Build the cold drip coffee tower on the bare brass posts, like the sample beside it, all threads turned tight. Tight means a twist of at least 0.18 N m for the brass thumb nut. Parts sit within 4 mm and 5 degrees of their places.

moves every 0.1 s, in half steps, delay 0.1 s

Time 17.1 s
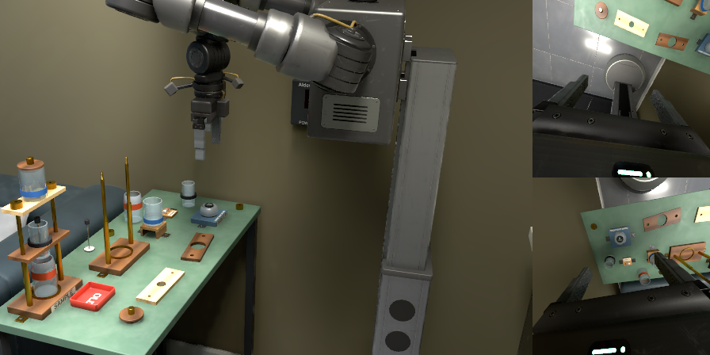C521 R462623688500600500478500402110e472515641 L469603575500600500521500598110e444511525

hold
B500500503
B499500509
B497500519
B495500529
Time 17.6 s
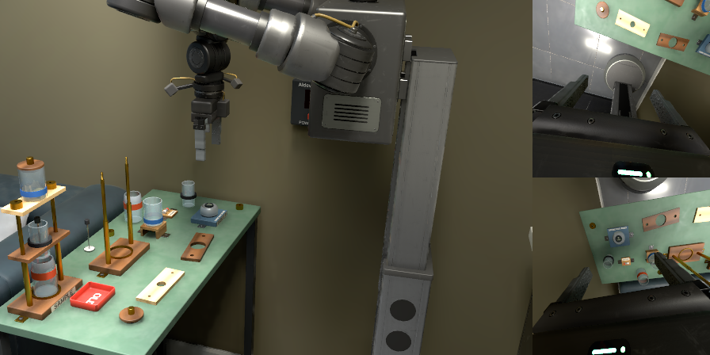C521 R461623687500600500480500402110e471515640 L470603573500600500520500598110e445511523

R500498496 B494500538
L503500495 B493500545
B492500554
R501500498 L501500498 B491499561
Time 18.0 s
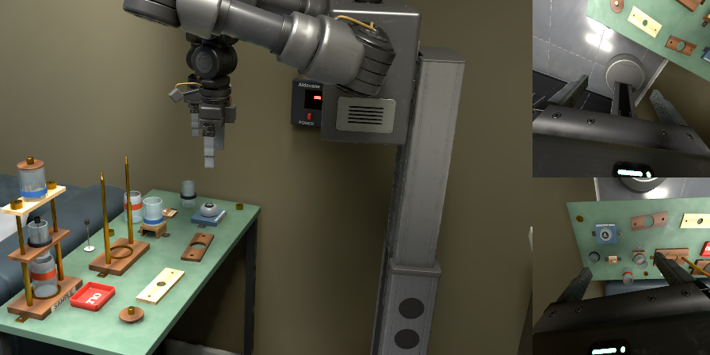C521 R452623672500600500492500400110e468515629 L475603561500600500508500600110e454511510

B491499566
R501498498 B490499570
R501498498 B489499574
L503498499 B488499577
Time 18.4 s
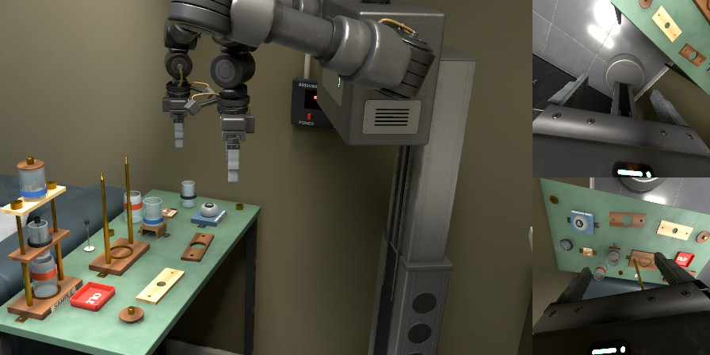C521 R441623646500600500513500401110e466515608 L486603542500600500487500599110e476511489

B488499579
B488499580
B488499579
B488499579
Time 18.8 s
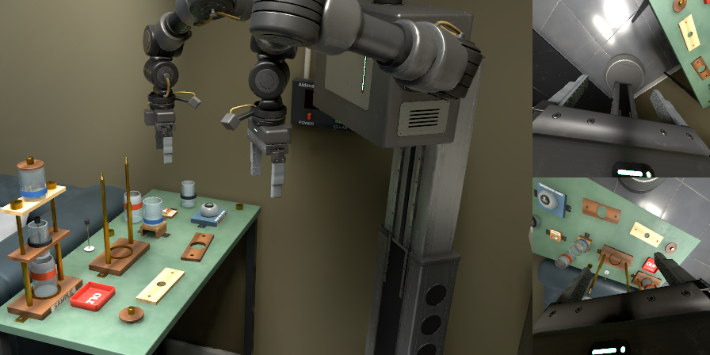C521 R435623614500600500536500407110e469515583 L505603523500600500463500593110e508511470

B489499576
B489499573
B490499568
B491499563
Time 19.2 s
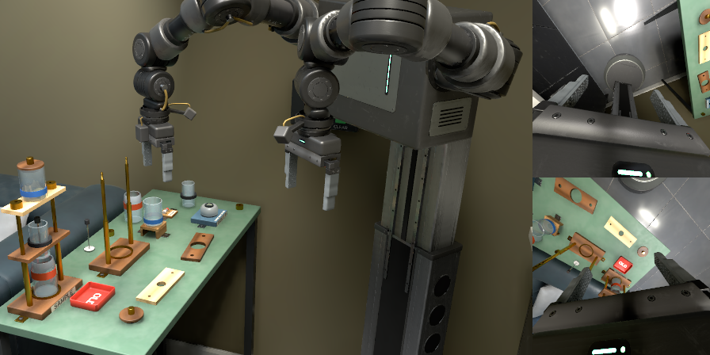C521 R438623583500600500557500418110e478515560 L526603511500600500443500582110e541511459

B492499556
B493499548
B494500540
R498500504 B495500531
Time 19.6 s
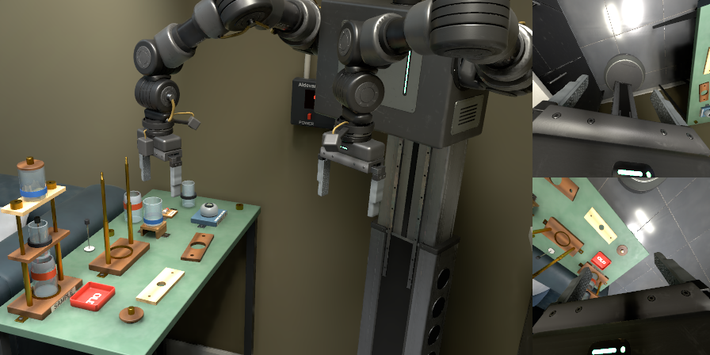C521 R443622562500600500569500428110e487515545 L542603505500600500430500572110e568511456

L496500503 B496500523
B498500514
R498500504
hold
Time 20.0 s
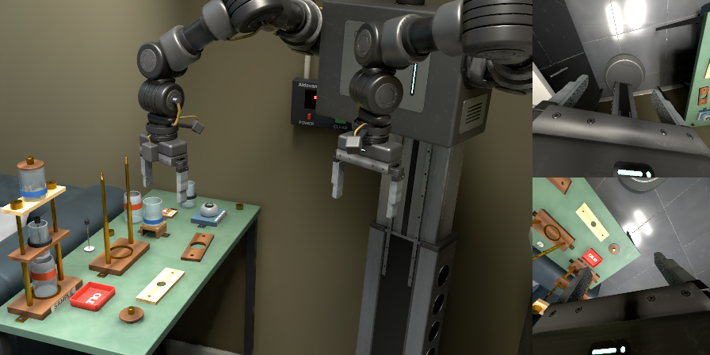C521 R446622555500600500574500432110e492515539 L548603504500600500426500568110e578511457

R497502501
hold
hold
hold
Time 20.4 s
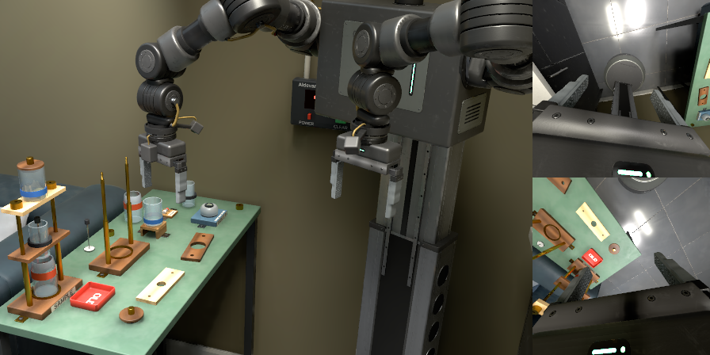C521 R446623555500600500573500432110e492515539 L548603504500600500426500568110e578511457

hold
R500508500e500508500 L500508500e500508500
R500520500e500520500 L500520500e500520500
R500532500e500532500 L500532500e500532500
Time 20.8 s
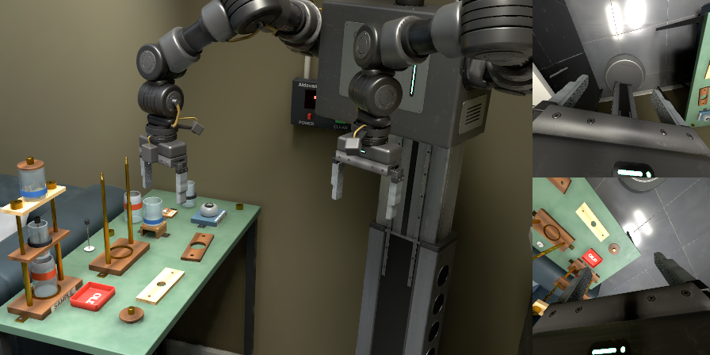C521 R446624555500600500574500432110e492515539 L548605504500600500426500568110e578512457

R500540500e500540500 L500540500e500540500
R500548500e498548499 L500548500e498548499
R500550500e498550499 L500550500e496550498
R500546500e498546499 L500546500e498546499
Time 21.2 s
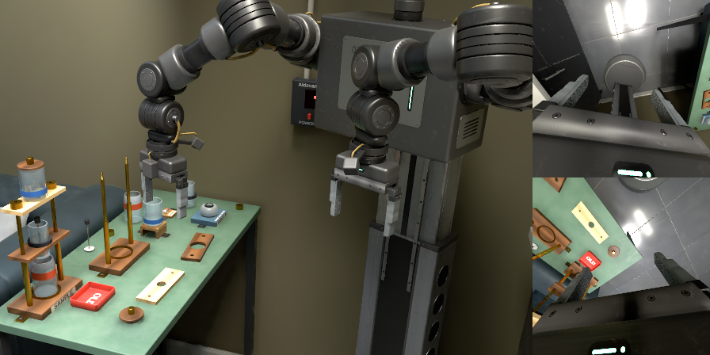C521 R446633555500600500574500432110e492524539 L548614504500600500426500568110e578520456

R499542502e500540500 L500542500e500542500
R499542502e500542500 L499542502e500542500
R502540501e500542500 L499542502e500542500
R500540500e500542500 L500540500e500542500
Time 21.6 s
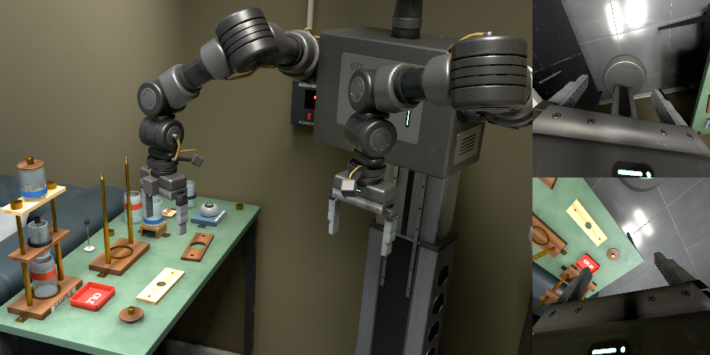C521 R446643555500600500573500432110e491534539 L548624504500600500426500568110e578530456

R500538500e500538500 L502538501e502538501
R500542500e500542500 L502542501e500542500
R502542501e500542500 L500542500e500542500
R500540500e500540500 L500540500e500540500
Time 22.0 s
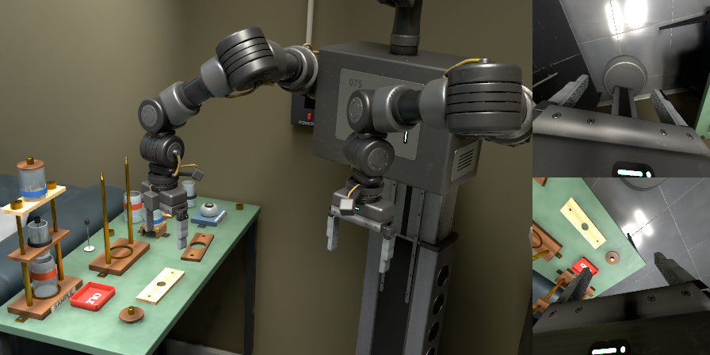C521 R446652555500600500573500432110e491543539 L548633504500600500426500568110e578539456

R500538500e500538500 L500538500e502538501
R500540500e500540500 L500540500e500540500
R500540500e500542500 L500540500e500540500
R500540500e500542500 L500540500e500540500
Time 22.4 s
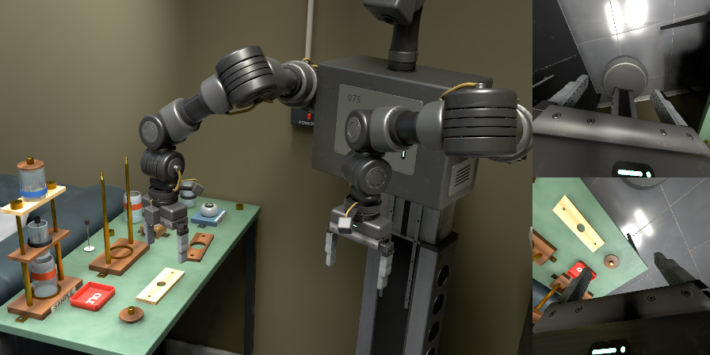C521 R446661555500600500573500432110e491551539 L548642504500600500426500568110e578548456

R500536500e502536501 L500534500e502536501
R502526501e504528502 L500524500e506528501
R502512501 L502512501
R500502500
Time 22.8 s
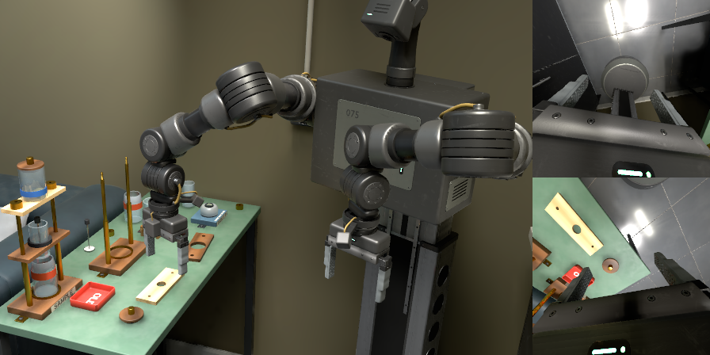C521 R446668555500600500573500432110e492559539 L548648504500600500426500568110e578556457

hold
hold
hold
R498500504500500500466
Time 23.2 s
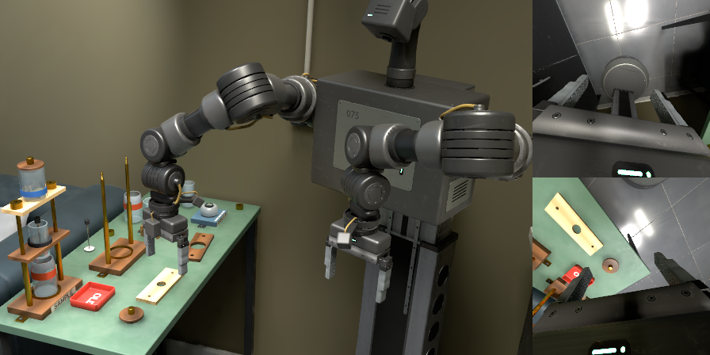C521 R446667555500600500573500432110e492560539 L548648504500600500426500568110e578556457

R495500524500506500500e495518497
R490502546501514498500e489536495
R487504565504534496500e467528508
R485502575505554494500
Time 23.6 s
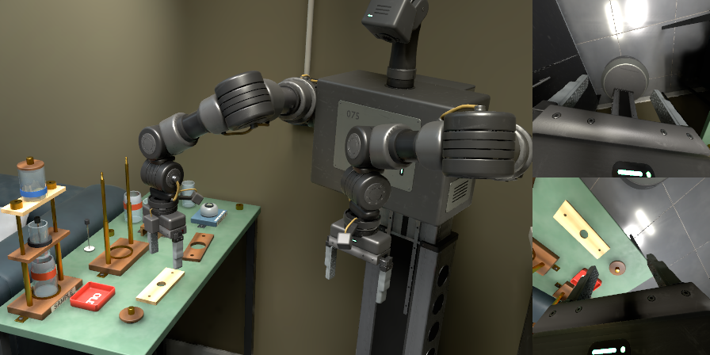C521 R445668562501600501568500427078e490563539 L548648504500600500426500568110e578556457

R486502569504566491500
R492500556504568488500
R493498550504568488500 L500500500
R495498546503568490500
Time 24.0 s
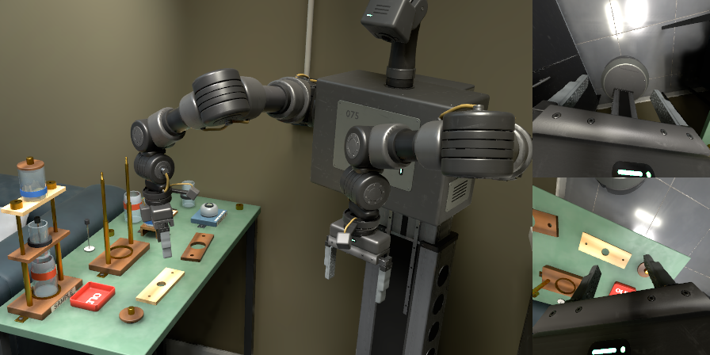C521 R442668576509600502526499403076e479564545 L548648504500600500426500568110e578556457

R494500544501568489500e444484545
R493498546499566488500e439482554
R493498546498566490500e442484558
R493498546496568491500
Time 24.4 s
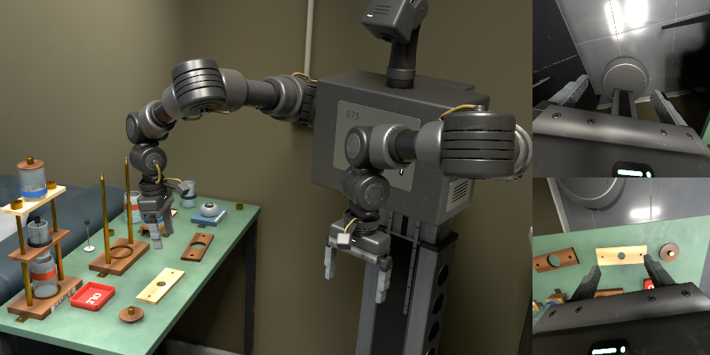C521 R440667585517599496475500403076e466561554 L548648504500600500426500568110e578556457

R493498541496568491500
R490496542496566491500
R490498542493566492500
R490498542490568493500
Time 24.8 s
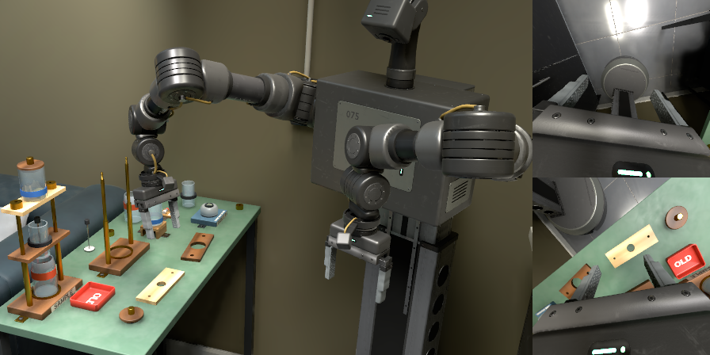C521 R438667595518597483431500427076e454558568 L548648504500600500426500568110e579556457

R489496544491568496500
R487496543491568496500e462486580
R487496543490566497500e466488581
R487496543489566499500e471490580
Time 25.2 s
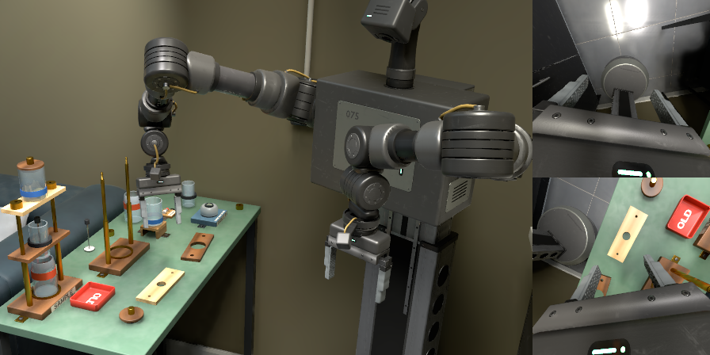C521 R435666604509595469404500471076e445556584 L548648504500600500426500568110e578556457

R486496545489568499500
R484496546489568499500
R484496546490566502500
R484496546489566504500
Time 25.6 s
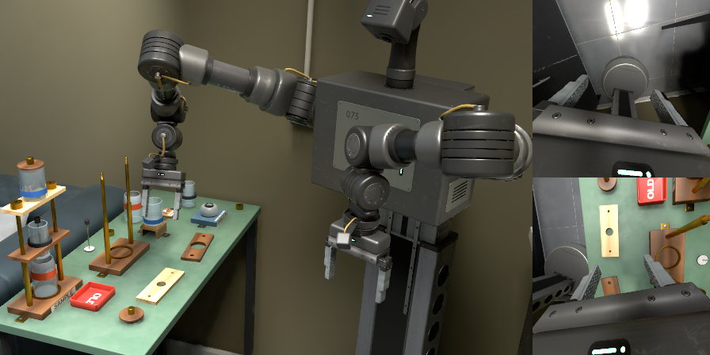C521 R432666613492592461402500521076e439555601 L548648504500600500426500568110e578556457

R485496548490568506500
R484498550492568507500
R483496552492568507500
R484496555492566507500
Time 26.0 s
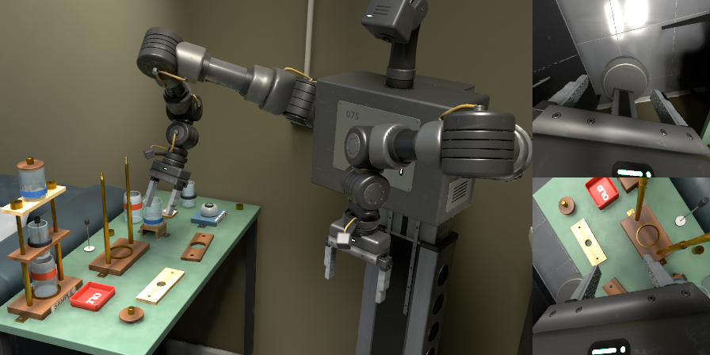C521 R429665624469588465425500566076e436555614 L548648504500600500426500568110e578556457

R482496567494566508500
R479496581496564509500
R479496595498546508500e498506557
R477496603500524504500e507492580
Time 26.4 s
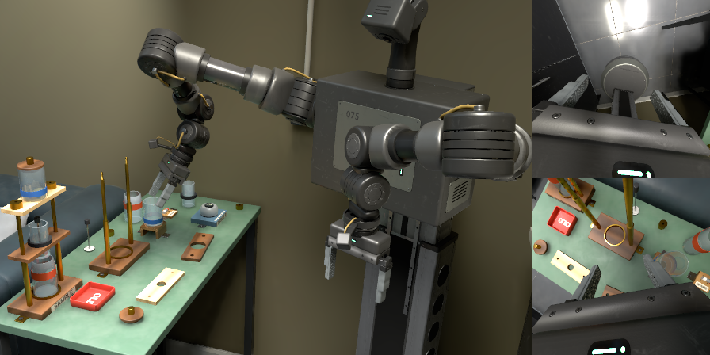C521 R424664640450584480464500593076e435557623 L548648504500600500426500568110e578556457

R477498603e513486589
R478502605500502500500
R477504605
R472508600
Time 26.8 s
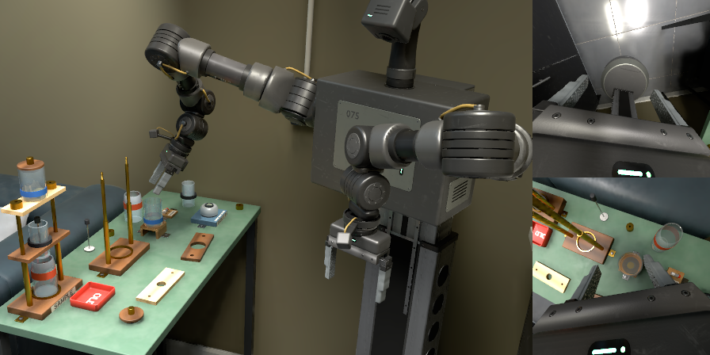C521 R419664662448584483470501595076e437556641 L548648504500600500426500568110e578556457

R467514597
R465522592
R462532575
R461542552
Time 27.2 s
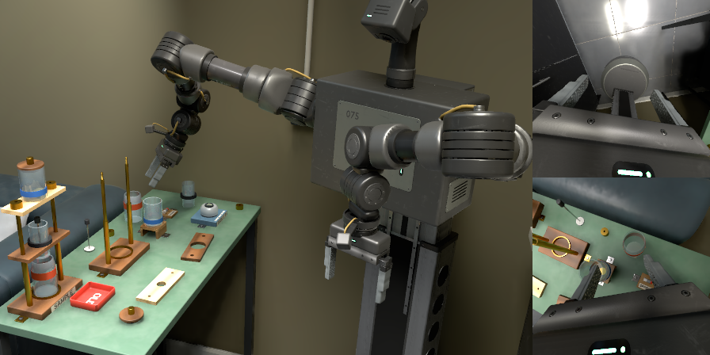C521 R412668682449584483470501595076e439563654 L548648504500600500426500568110e578556457

R466542523
R476534504
R487518495
hold
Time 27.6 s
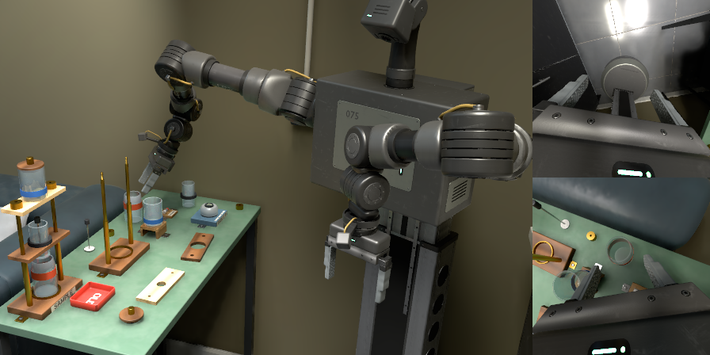C521 R405676687448584483470500595076e440569661 L548648504500600500426500568110e578556457

hold
hold
R488518496
R477536493
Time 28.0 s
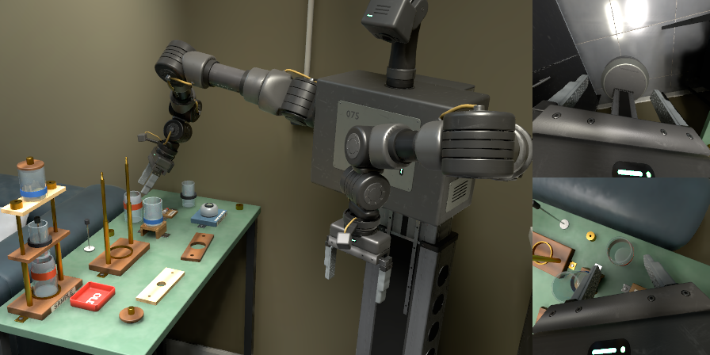C521 R405676687448584484470500595076e440570661 L548648504500600500426500568110e578556457

R470548489
R470550489
R475542492
R482532495
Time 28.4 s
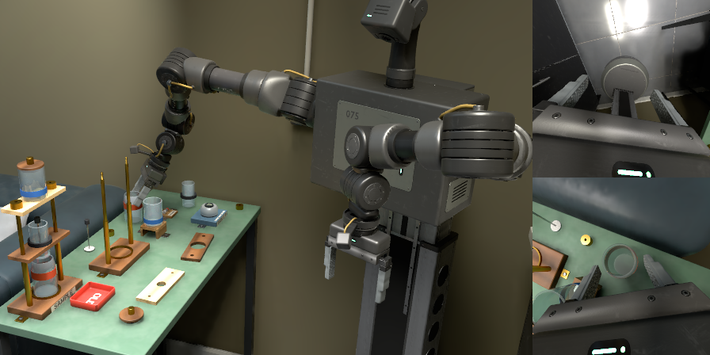C521 R398687685448584483470500595076e440575664 L548648504500600500426500568110e578556457

R488516496
hold
hold
R501498498500500500460
